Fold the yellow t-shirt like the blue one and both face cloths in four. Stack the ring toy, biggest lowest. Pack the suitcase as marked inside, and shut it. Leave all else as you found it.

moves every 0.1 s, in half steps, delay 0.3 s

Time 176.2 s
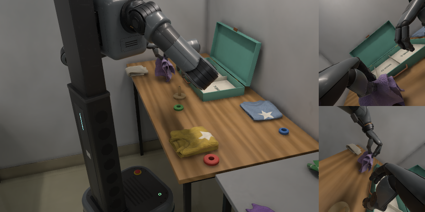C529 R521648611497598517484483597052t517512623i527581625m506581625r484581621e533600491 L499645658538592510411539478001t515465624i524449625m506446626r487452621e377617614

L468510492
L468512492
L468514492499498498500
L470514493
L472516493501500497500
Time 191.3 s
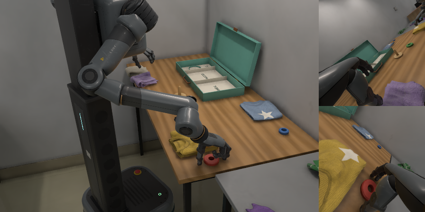C529 R540675467500600500594500535078t517499624i528594625m506593625r487540567e438598483 L472650658541591488413542525069t517496623i527410624m506410625r484410621e366560665

Rt500499499i500498499m500495500
Rt500500499i500497499m500495500
Rt500504500i500495500m500495500
Rt500505500i499494500m500495500
Rt500505500i499494500m500495500
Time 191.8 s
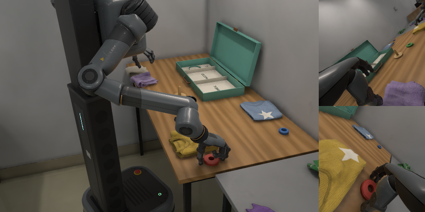C529 R540675467500600500594500535068t517503624i528590625m506586625r487540567e438598483 L472650658541591488413542525069t517496623i527410624m506410625r484410621e366560665

Ri499495500m500495500
Rt500504500i499495500m500495500
Rt500499500i500495500m500499500
Ri500495500
Rt500501500i500500501m500499499
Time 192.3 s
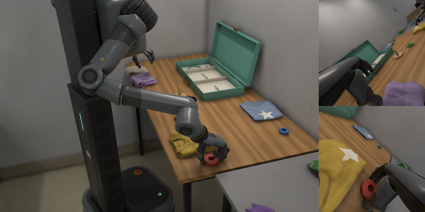C529 R540675467500600500594500535054t517510624i527582625m506579625r487540567e438598483 L472650658541591488413542525069t517496623i527410624m506410625r484410621e366560665

Rt500507500i500499500m500497499r500500499
Rt500512499i500498499m500495499r500500497
Rt500512499i500495499m500495499
Rm500494499r500500497
Ri499493500m500493499r500500497
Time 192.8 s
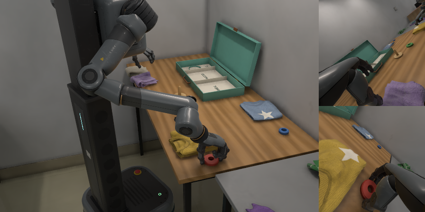C529 R540675467500600500594500535052t517510624i526579625m506578624r487540566e438598483 L472650658541591488413542525069t517496623i527410624m506410625r484410621e366560665

Rr500500497
Rt501511500r500500497
R500502500
Rt501512499i500495499r500501497
hold
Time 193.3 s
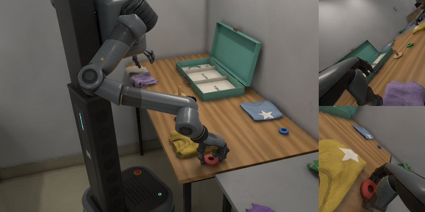C529 R540675467500600500594500535051t517510623i526578625m506577624r487540561e438598483 L472650658541591488413542525069t517496623i527410624m506410625r484410621e366560665

R499502498
Rr500501499
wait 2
R500478500r500501499
R502454499
R504446501500498500500
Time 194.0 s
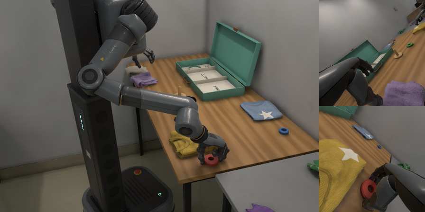C529 R539675467500600500594500535051t517510623i526578625m506577624r487542557e438598483 L472650658541591488413542525069t517496623i527410624m506410625r484410621e366560665

R504452507500494500500
R509456527500488500500
R512460547500482500500
R515466569500480500500
R516472585500478500500
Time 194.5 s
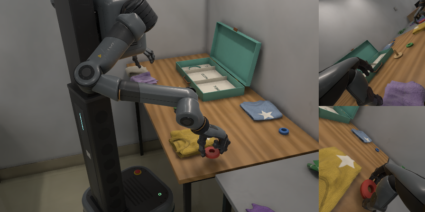C529 R540665467500600500593500536051t517510623i526578625m506577625r486543556e437594481 L472650658541591488413542525069t517496623i527410624m506410625r484410621e366560665

R516482590500476500500
R513490588503476501500e517526507
R513494588503476501500e520542521
R515494594500476500500e522540516
R512496597500476500500e527528504
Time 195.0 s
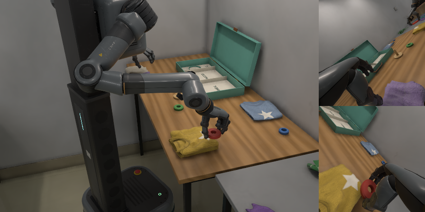C529 R544657486500600499585500553051t517510623i526578625m506577625r486543556e438593479 L472650658541591488413542525069t517496623i527410624m506410625r484410621e366560665

R508496599500474500500e530524496
R502496601500474500500
R497496596502474499500
R493498568502482499500
R493498536500490500500
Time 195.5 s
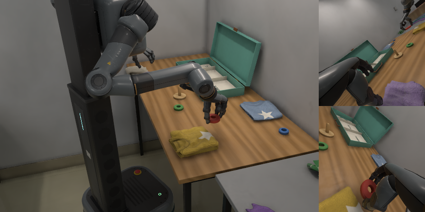C529 R547655511500600500570500571051t517510623i526578625m506577625r486543556e445602481 L472650659541591488413542525069t517496623i527410624m506410625r484410621e366560665

R495498523500492500500
R496500518502494499500
R496500518502494499500
R494500521500494500500e511496490
R496498520500494500500e518484473
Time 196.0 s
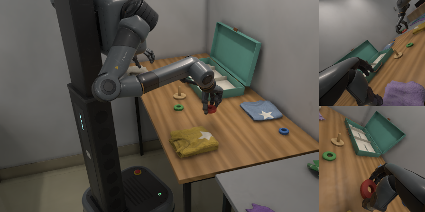C529 R546655527500600500558500581051t517510623i526578625m506577625r486543556e450605480 L472650658541591488413542525069t517496623i527410624m506410625r484410621e366560665

R503496516499494498500e546444425
R500496519499494498500e583394383
R489500531501490502500e614368383
R483500544503486503500e630376418
R482498553503484501500t502512500e624406456
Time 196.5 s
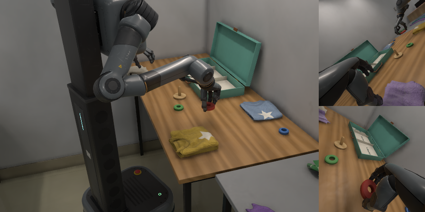C529 R546654532501600500554500584051t517510623i526578625m506577625r486543556e455600472 L472650659541591488413542525069t517496623i527410624m506410625r484410621e366560665

R483498556502482499500e604442484
R479496568502478499500e611460503
R474496585502474499500e624474517
R474496591501472502500e622492530
R473496589501470502500e606510540
